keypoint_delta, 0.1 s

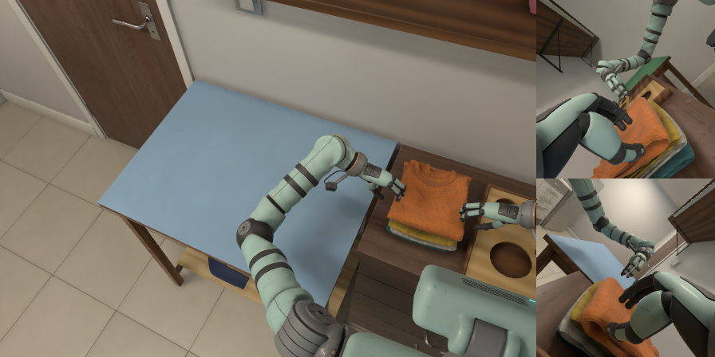R 405 995 495, -38 91 18, -82 -42 39, 32, tips 13 17 104, 18 61 105, 3 62 105. L 219 995 579, 39 91 -16, -84 42 34, 31, tips 13 -18 104, 18 -61 105, 4 -61 105. Base. Camera 1125, -8 83 55, 100 10 0

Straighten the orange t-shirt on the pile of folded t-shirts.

R499503499499499499498499497t500500500i500500500m500500500 L500502498495501500502497495t500500500i500500500m500499500 B500500500
